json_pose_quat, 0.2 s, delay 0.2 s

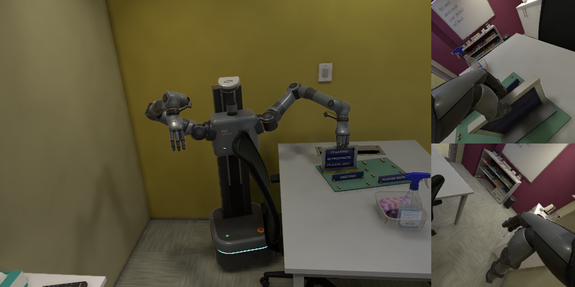R 480 -331 1111, 0 0 -100, 100 0 0, 96, tips 17 -13 122, 29 106 123, 6 107 125, -18 107 121. L 355 542 909, 2 -9 -100, -97 25 -4, 11, tips 17 -31 123, 25 -60 125, 6 -58 124, -13 -56 121. Base. Camera 1985 -307 1722, -92 9 -39, 13 99 -9
{"right": {"position": [0.480, -0.331, 1.111], "rotation": [0.000, -0.707, -0.707, 0.000], "gripper": 0.096, "thumb": [0.017, -0.013, 0.122], "index": [0.029, 0.106, 0.123], "middle": [0.006, 0.107, 0.125], "ring": [-0.018, 0.107, 0.121]}, "left": {"position": [0.355, 0.542, 0.909], "rotation": [0.019, 0.611, -0.791, 0.041], "gripper": 0.011, "thumb": [0.017, -0.031, 0.123], "index": [0.025, -0.060, 0.125], "middle": [0.006, -0.058, 0.124], "ring": [-0.013, -0.056, 0.121]}, "base": [0.000, 0.000, 0.000]}

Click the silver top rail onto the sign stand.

{"right": {"position": [0.481, -0.330, 1.111]}, "left": {"position": [0.355, 0.542, 0.894], "rotation": [0.022, 0.610, -0.791, 0.041], "gripper": 0.000, "thumb": [0.021, -0.067, 0.106], "index": [0.023, -0.038, 0.116], "middle": [0.006, -0.048, 0.119], "ring": [-0.013, -0.051, 0.119]}}
